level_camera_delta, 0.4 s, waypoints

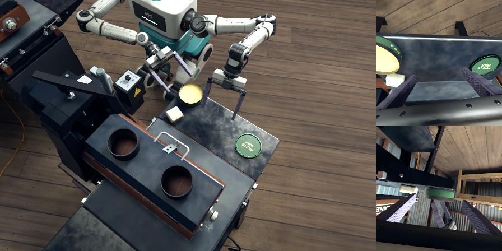R -39 1045 744, 64 31 -70, 74 0 67, 128. L 131 1015 575, -23 83 -50, 91 1 -41, 128. Camera 1914, 0 90 45, 100 0 0

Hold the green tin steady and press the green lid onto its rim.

R500500500 L616502385492465502500
